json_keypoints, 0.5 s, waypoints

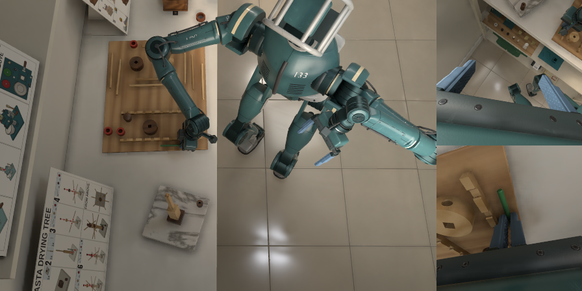R 461 -205 24, 20 -27 -94, 80 59 0, 6. L 313 218 338, 46 -27 -85, -52 -85 -1, 110. Base. Camera 882 251 1614, -29 -20 -94, -58 81 1
{"right": {"points": [436.5, -172.4, 136.7, 450.0, -212.6, 23.7, 471.3, -196.9, 23.7]}, "left": {"points": [258.0, 250.8, 439.3, 278.9, 163.0, 336.9, 346.9, 273.8, 338.3]}, "base": [0.0, 0.0, 0.000]}

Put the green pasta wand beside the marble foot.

{"right": {"points": [452.5, -168.3, 215.8, 460.2, -199.4, 99.7, 476.9, -188.4, 99.6]}}
